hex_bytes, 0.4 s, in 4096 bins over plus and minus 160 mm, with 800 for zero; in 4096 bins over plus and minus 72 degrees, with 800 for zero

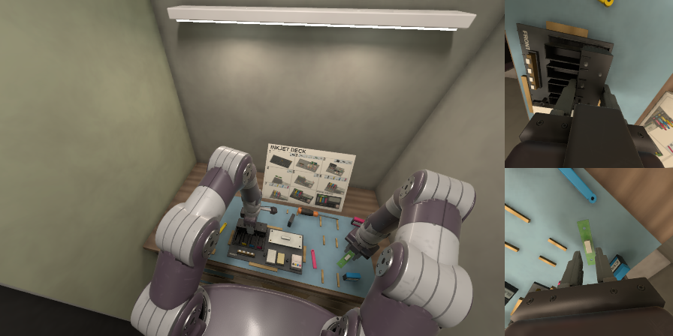R 401 775 293, 0 100 -1, 56 0 -83, 26. L -3 778 414, 0 100 0, 22 0 97, 47. Base. Camera 845, 0 70 71, 100 0 0

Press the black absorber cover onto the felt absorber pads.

800800800800800800B9F8017FC7B4800800800738800800800
